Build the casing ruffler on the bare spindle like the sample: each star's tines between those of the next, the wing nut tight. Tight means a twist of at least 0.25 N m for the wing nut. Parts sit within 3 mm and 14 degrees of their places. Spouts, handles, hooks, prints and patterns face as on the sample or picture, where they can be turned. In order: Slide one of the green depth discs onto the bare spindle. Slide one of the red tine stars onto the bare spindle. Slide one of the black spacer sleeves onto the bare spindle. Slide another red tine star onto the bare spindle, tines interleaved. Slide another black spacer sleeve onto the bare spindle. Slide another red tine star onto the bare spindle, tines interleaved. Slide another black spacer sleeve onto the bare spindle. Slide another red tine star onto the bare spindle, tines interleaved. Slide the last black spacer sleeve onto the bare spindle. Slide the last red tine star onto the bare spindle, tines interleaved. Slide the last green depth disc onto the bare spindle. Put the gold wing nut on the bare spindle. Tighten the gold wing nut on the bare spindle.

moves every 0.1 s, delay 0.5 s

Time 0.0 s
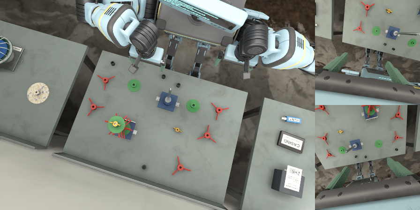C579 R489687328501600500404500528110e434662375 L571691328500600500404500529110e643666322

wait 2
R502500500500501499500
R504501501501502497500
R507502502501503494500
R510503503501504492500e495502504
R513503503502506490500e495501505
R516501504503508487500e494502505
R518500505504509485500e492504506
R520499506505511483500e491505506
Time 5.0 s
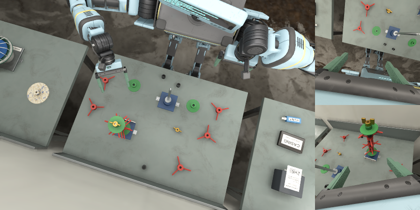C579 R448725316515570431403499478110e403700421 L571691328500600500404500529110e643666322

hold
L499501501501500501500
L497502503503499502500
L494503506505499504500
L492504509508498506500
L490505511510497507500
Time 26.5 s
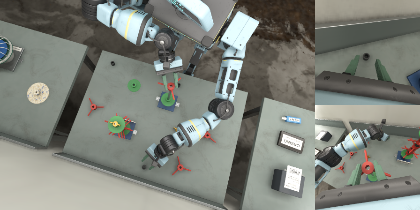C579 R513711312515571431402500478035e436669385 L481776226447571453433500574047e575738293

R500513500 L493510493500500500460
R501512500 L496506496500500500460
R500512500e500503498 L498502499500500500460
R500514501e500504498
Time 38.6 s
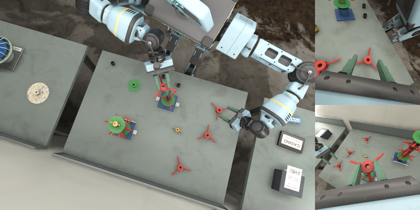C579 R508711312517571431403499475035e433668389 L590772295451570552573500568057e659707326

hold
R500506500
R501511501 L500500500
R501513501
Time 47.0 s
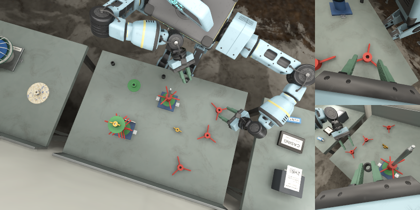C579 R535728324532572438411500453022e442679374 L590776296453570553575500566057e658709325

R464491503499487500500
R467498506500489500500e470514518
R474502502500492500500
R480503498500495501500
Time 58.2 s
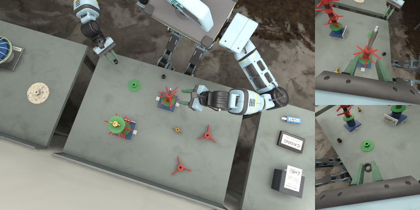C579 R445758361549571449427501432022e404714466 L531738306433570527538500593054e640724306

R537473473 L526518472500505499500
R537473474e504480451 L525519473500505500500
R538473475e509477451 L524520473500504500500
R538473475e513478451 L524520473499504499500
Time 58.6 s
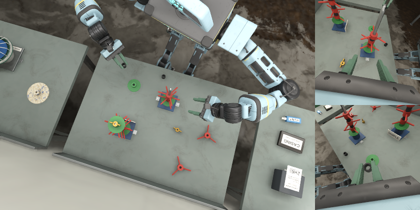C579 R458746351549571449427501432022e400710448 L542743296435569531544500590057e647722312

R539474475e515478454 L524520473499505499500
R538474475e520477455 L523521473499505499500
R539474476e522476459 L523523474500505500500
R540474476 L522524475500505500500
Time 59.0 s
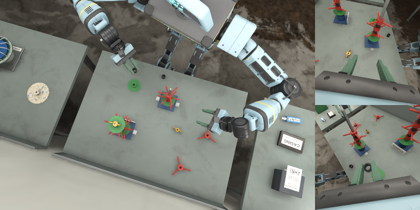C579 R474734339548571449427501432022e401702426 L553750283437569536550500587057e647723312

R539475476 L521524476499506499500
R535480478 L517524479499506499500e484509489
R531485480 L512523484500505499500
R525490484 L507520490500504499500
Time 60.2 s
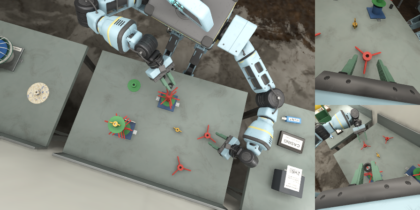C579 R514711313548571449427500432022e425682387 L572776260446570547566500575057e634734304

R499514501499500499500 L493511505
R499517500 L490515508
R500517500 L490516509
R500517500 L491514508
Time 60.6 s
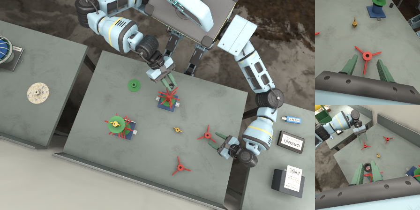C579 R515711313548571449427501432022e425682386 L572776260446570547566500575057e634734304

R500518500 L493511506500500500460
R500520500e499505499 L495506503500500500460
R500523500 L498503501500500500460
R500527500 L500501500500500500460
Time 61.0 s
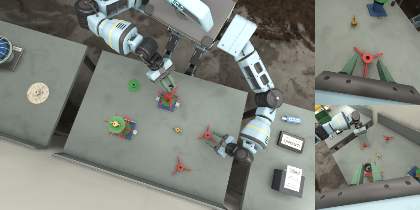C579 R514718313549570448427501432022e424686386 L568782263446570547566500575057e634736305

R500530500
R500528500
R500523500
R500518500
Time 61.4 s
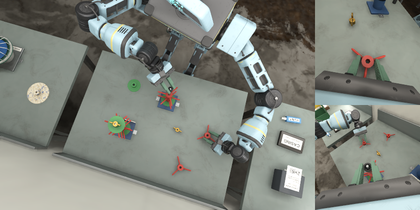C579 R514727313549570448427500432022e423689385 L566785265446570547566500575035e634738306

R500514501e500504499
R500509501
R500504500
R500502499
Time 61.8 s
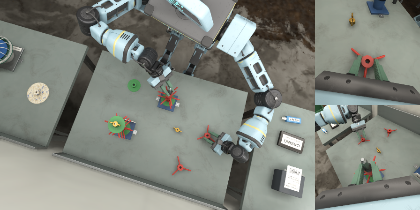C579 R514740313549570448427500432022e422696384 L566785265446570547566500575035e634738306

R500501500500500500522
R500501500
hold
hold
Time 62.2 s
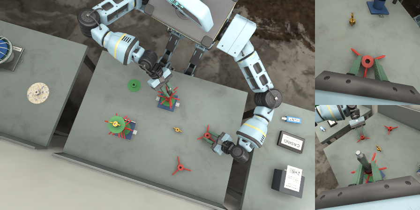C579 R514743313549570448427500432022e422697384 L566785265446570547566500575035e634738306

hold
hold
R497496503 L498492500
R493491507 L496483500500501500500
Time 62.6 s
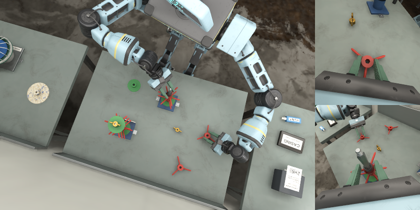C579 R514743313549570448427500432044e422698384 L566785265446570547566500575035e634738306

R489486511501500501500 L490473501
R486483513502500502500 L483468501500502500500
R484480511504499504500 L475463502500503500500
R483482508506498506500 L469461504500503500500e485492488
R481493507507496507500 L467461506e485491488
R479506507506493507505 L467461509e486492490
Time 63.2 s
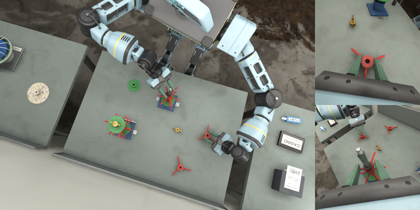C579 R512740316548571448427500432044e420696387 L564779265447570547567500574035e634736305

R478517511505492505500 L469461512501498501500
R479523516504492503500 L470460515500496501500
R485526522502493502500 L474460518500494500500
R490526524500495500500e485512519 L477459521500492500500
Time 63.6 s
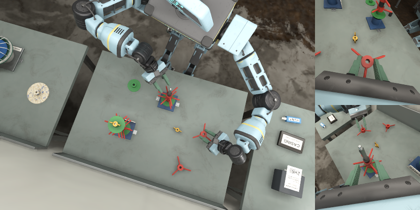C579 R505733319545577454428500430044e418690391 L554765266449571549569500572035e628733300

R494526526498496499500 L480460524500491501500
R497525527498497498500 L482461526500490501500
R500525527498497497500 L484462528501489500500
R502525527498497496500 L484463529501488500500e503485499
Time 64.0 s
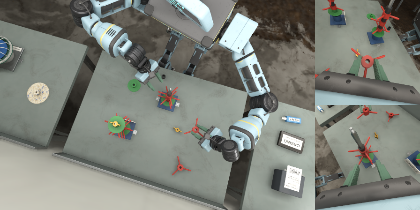C579 R496741325544582465437501422049e413696397 L541748272447571547566500575035e624730298

R504524527497498496500 L484465531501488501500
R505524526497499496500 L482467533500489501500
R507525525497498495500 L478472535500491500500
R508526523498498495500 L475478536501493500500
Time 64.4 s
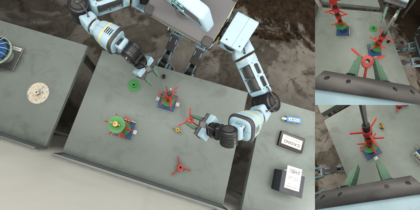C579 R494752337548581466441500419049e407703406 L533731283441571538555501584035e625725297

R508525519498499496500 L474486533501495500500
R509522514498499497500e500518505 L476493527500497500500
R509518508499498498500 L479498521500498500500
R508513503 L484501515500498501500e488496496
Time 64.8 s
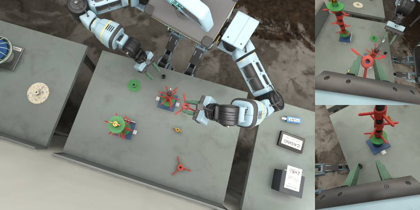C579 R497764349555575463444500417049e403712414 L524715299435571526538501592035e623719295

R505509501500499500500 L490502509500498501500
R503505500 L495501505
hold
hold
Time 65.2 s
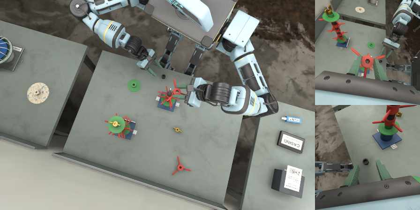C579 R500773356559572462446500416049e403721416 L515711311434571523533501594035e613717292

hold
hold
R504505498 L500505500500500499500
R508511495 L500511500
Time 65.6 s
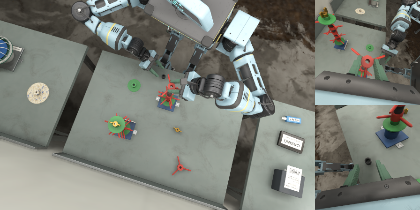C579 R502777356560571463447500415049e404723415 L511711315433571522531501595035e611716291

R511515493 L500514500
R512516492 L501513499
R510514494 L501513500
R508510496500500500460 L500513500
R504506497500501500460 L500513500
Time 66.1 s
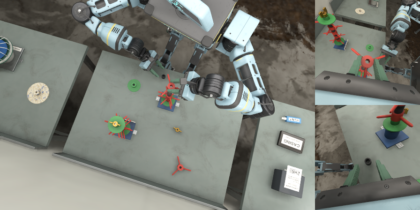C579 R503778355560571463447500415049e405725413 L511713315433571522531501595035e611717291

R502503498500500500460 L500514500
R501501500500500500467 L500517500
L500522500
L500524500
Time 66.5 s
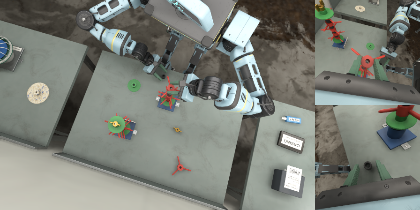C579 R508784352560571463447500415049e408731408 L511719315433571522531501595035e613720292

L500524500
L500521500
L500516500
L501510500
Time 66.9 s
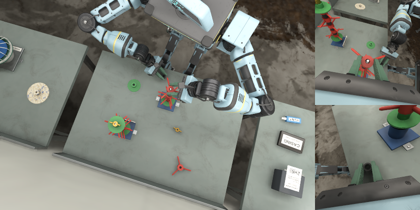C579 R509785351559571463447500415022e408732407 L511726315433571522531501595035e616724293

L500506500
L500503500
L500501500501500500514
Le501496500
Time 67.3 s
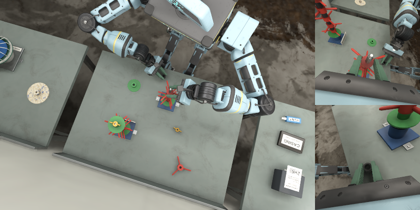C579 R509785352559571463446500416022e408732407 L511737315433571522531500595035e618728295

hold
hold
hold
hold
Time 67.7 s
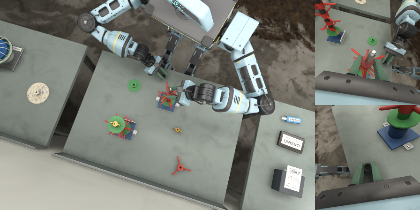C579 R509785352559571463446500416022e408732407 L511738315433571522531500595035e619729295

R500494500 L506495498
R500487499 L513488495500499500500
R500479498 L517478491500496500500
R499472496 L518472486500494501500
R499467494e498473494 L514475476500489502500
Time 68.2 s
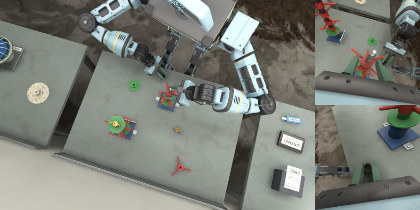C579 R509785352559571463446500416022e408732407 L511738315433571522531500595049e619728295

R499463491e497469494 L509483466500485502500
R499462489e498471495 L507497458500484501500
R498462489e499472497 L508511455500484500508
R498463488e502472496 L510520454500484499500
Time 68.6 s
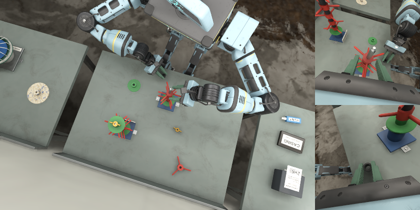C579 R509777351559571463446500416022e407727406 L517730311432571519526500596049e625723297

R499463488e503474496 L512525454500486499500
R499463488e502476498 L512528454500487499500
R499463487 L512529455500487499500
R500463486 L512530456500487499500
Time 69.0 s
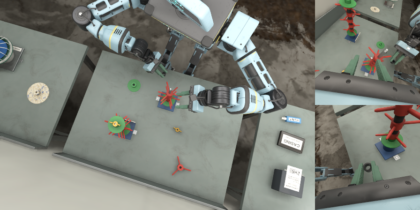C579 R508763347559571463446501416022e407714404 L520727296428569505506500600049e630722300

R501464485 L512531456500488499500
R503465483 L512531456499488500500
R505466481 L511530456499487500500
R507468479e512484486 L510530457500487500500
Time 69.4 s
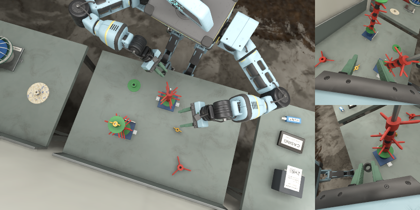C579 R507746342559571463447501415022e408703403 L525738276430570490485499599057e634724302

R508469477e514483485 L510530457500487499500
R509471475e516485483 L508530456500486500500
R509474473 L506530458500486500500
R508479474 L503528464499487500500
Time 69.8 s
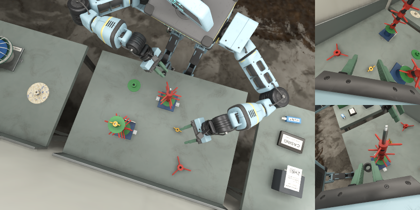C579 R508730335560571463447501415022e412696398 L529751257433571477467500595057e634728303

R507485476 L500525470499489500500
R506490480 L497520478500491500500
R504495484 L496515486500492500500e488505495
R502499490 L497509492499495500500
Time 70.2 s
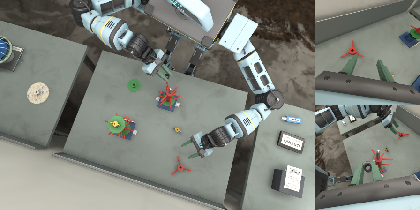C579 R512716323560571463447501415022e419690391 L533766235440571463447499585057e628733301

R501500495 L498504496499497500500
L499501498
R500500499
hold
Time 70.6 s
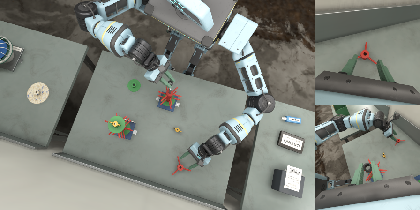C579 R514711315560571463447501415022e424689384 L532775226446571456437500577057e622737299

hold
R500507501 L497505497
R500514501 L493510494
R500517500e497505501 L490515492
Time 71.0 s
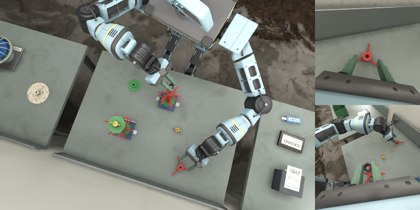C579 R515711313560571463447501415022e425689384 L532777224448571453433500575057e621738298

R500516500 L490516491
R500515500 L491514492
R500516500 L493511494500500500460
R500518500 L496506496500500500460
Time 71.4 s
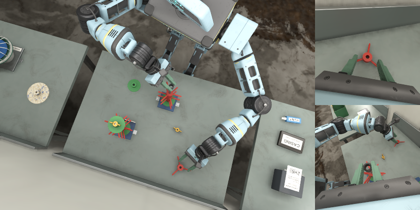C579 R515714313560571463447501415022e424691384 L530779223448571453434500575057e619739298

R500519500 L498503499500500500460
R500519500 L500500500500500500464
R500520500e498507500
R500517500
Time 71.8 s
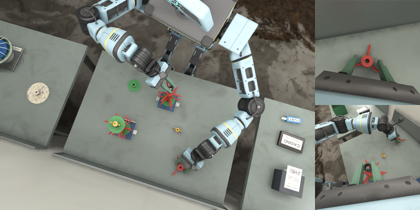C579 R515722313560571463447501415022e423693384 L526785219447571453434500575043e613742297

R500513500
R500509500
R500505500
hold
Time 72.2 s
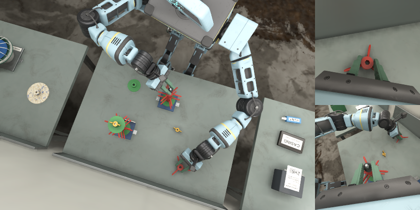C579 R515729313560571463447501415022e423697383 L526786219447571453434500575035e612742297

R500501500500500500522
hold
hold
hold
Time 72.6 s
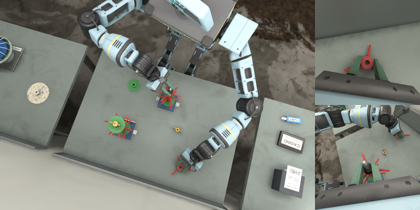C579 R515734313560571463447501415022e422699383 L526786219447571453434500575035e612742297

hold
hold
R495493503 L500492502500501500500
R490485506 L499483505500502500500
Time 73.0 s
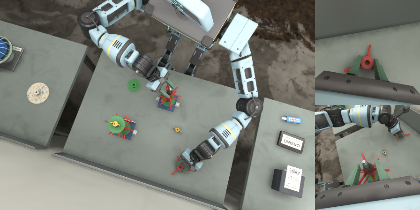C579 R515734313560571463447501415044e422699383 L526786219447571453434500575035e612742297

R489473506499501499500 L496473512500504500500
R493463505e496482510 L494469519500506500500
R497454503499501498500e501476507 L493465526500509501500
R501450502498502498500e502480505 L493463532500511501500
R498454508498500498500e499483508 L492461535500512500500
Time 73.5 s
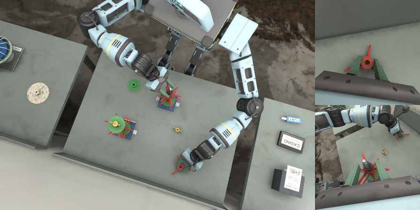C579 R513731314560571463447501415044e421698385 L526782220447571454435500576035e613741297

R492468517499498497509 L491466537501512500500
R481494524499496498500 L490465537500513500500
R474521529500495500500 L490466538500513500500
R471535528500495501500 L490466539500513500500
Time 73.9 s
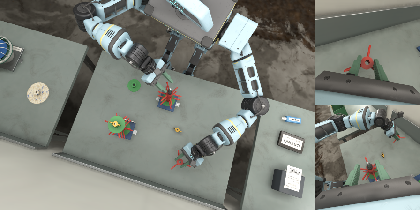C579 R511712316561569460445500417044e420690388 L523767231441571461444500583035e619735297

R471538526501495501500e477527531 L491466539501513500500
R471540524501496501500e480525532 L491466539501513500500e500487497
R471540522501497501500e482526533 L491467539500513500500e499487497
R470541520501497501500e485526533 L491466539500513501500e497488497
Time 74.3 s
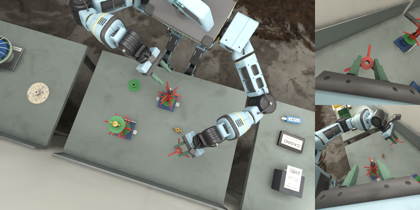C579 R503710327564567463450500414053e413693397 L519751249435571474463500593035e623730297

R469541518501498502500e488523533 L492467538500513500500
R468541516e491522533 L492466538500513500500
R468541513501500501500e493521532 L492466539501512500500
R466542510501501501500e495519530 L493467540501512500500
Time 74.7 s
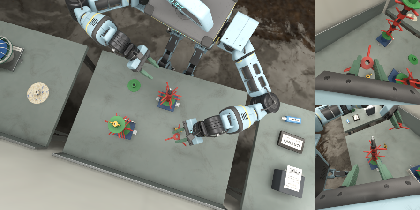C579 R492725336565568466454500411053e404704411 L517738264431571485479500598035e623725296

R465541506501502501500e497516527 L494469541500512500500
R466542502501504501500e499516522 L494474544500512500500
R467541499500505501500e500513518 L494479546500512501500
R472539497500504501500 L494489542501511500500
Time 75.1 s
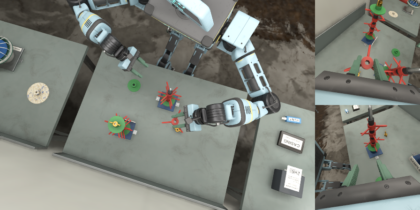C579 R476745344565569468456501410053e400715426 L514721283430571500500500600035e620721294

R479534495500504501500 L495494537500510500500
R489528493 L496499528500509500500
R497522493500502501500 L497501520501508500500
R501513494500502501500 L499502512501505500500
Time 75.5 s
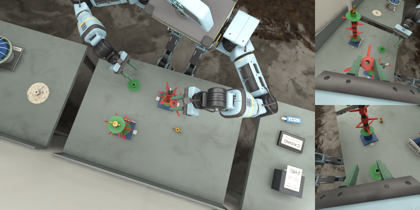C579 R463761345563570466451501413053e400721436 L512712300430571511516500599035e614716292

R502507497 L499501506500503501500
L500500502
hold
R500500500
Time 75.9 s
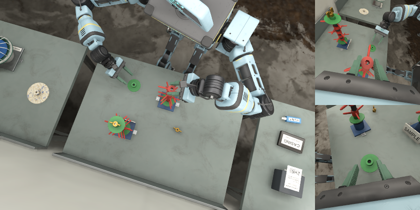C579 R457774343561570463448500415053e400726437 L510711313433571520529500596035e610716291

hold
R501501500 L500501500
R504505498 L500505500500499499500
R508510496 L500510501
R510514494 L500512501
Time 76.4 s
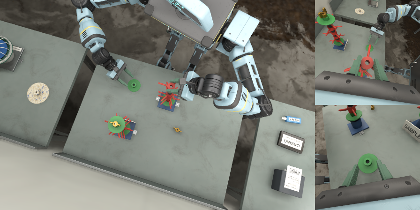C579 R458776342560571462447500415053e401727436 L510711315433571522532500595035e609717291

R511516493 L500512500
R510514494e502504490 L500512499
R508511496500500499460 L500513500
R505506497500500499460 L501512500
R502504499500500500460 L501512500
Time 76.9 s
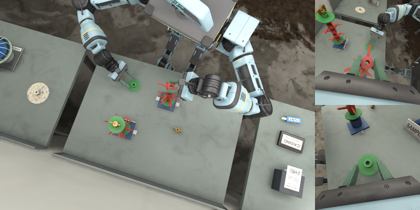C579 R461780340560571463447500415053e401729433 L510715315433571522531500595035e610718291

R500501499500500501464 L500513500
L500515500
R500501500500500500500 L500514500
L500511500e506502502
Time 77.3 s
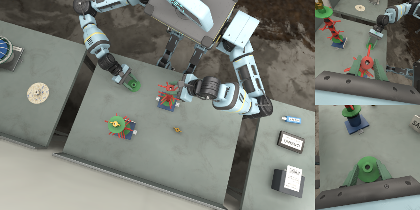C579 R464785338561570463447501415036e402731430 L510720315433571522531500595035e612721292

L500507500
L500503500
L500501500
L500501500500500500514
